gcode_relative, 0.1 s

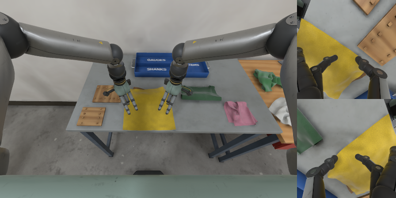R 556 -135 71, 0 -1 -100, -84 54 0, 45, tips 0 -32 145, 23 102 129, 0 30 147, -23 103 129. L 556 140 68, 0 1 -100, 84 55 0, 45, tips 0 32 145, 23 -103 129, 0 -30 147, -23 -102 129. Base. Head 0 54. Camera 129 0 669, 58 0 -82, 0 -100 0

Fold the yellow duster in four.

T1 G91 G1 X-2.2 Y0.9 Z-2.4 A0.0 B-0.2 C3.8 S45.0
T2 G91 G1 X-2.2 Y-0.1 Z-2.2 A0.0 B0.1 C-3.8 S45.7
